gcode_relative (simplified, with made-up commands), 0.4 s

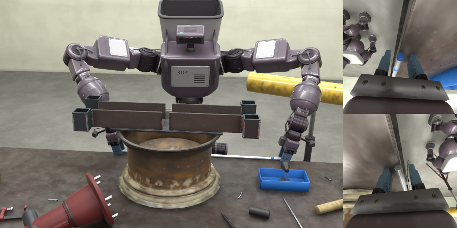R 532 -337 816, 2 23 -97, -100 8 0, 42. L 593 422 816, -1 -25 -97, 100 -7 1, 42. Camera 2212 -42 1658, -93 -3 -36, -3 100 0

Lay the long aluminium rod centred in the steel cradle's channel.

T1 G91 G1 X0.8 Y-0.2 Z-4.0 A-0.1 B-0.4 C0.0 S42.1
T2 G91 G1 X0.8 Y-0.1 Z-3.1 A0.1 B-0.6 C0.0 S42.3
